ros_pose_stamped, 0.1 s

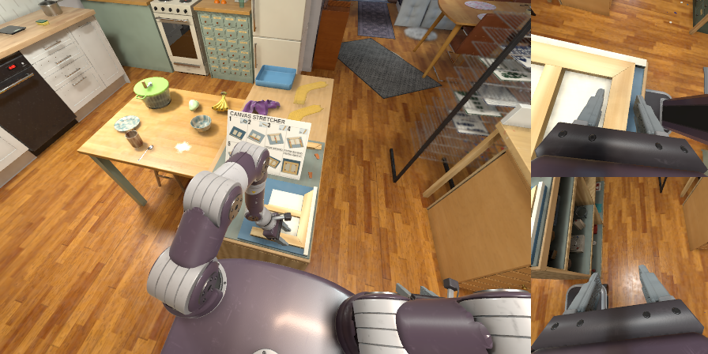R 227 -426 150, 57 7 -82, 12 -99 0, 66. L 347 7 59, 0 -58 -81, -100 0 0, 53. Base. Camera 13 14 929, 57 14 -81, 23 -97 0
right_pose: {position: {x: 0.2272, y: -0.4265, z: 0.1504}, orientation: {x: -0.952, y: -0.058, z: -0.301, w: 0.017}}
right_gripper: {position: 0.0664}
left_pose: {position: {x: 0.3465, y: 0.0066, z: 0.0591}, orientation: {x: 0.672, y: -0.674, z: 0.217, w: 0.216}}
left_gripper: {position: 0.0526}
base: {forward: 0.0000, left: 0.0000, turn_left: 0.000}

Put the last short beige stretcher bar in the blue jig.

right_pose: {position: {x: 0.2266, y: -0.4339, z: 0.1472}, orientation: {x: -0.952, y: -0.046, z: -0.302, w: 0.009}}
left_pose: {position: {x: 0.3466, y: 0.0167, z: 0.0894}, orientation: {x: 0.684, y: -0.662, z: 0.220, w: 0.212}}
left_gripper: {position: 0.0656}
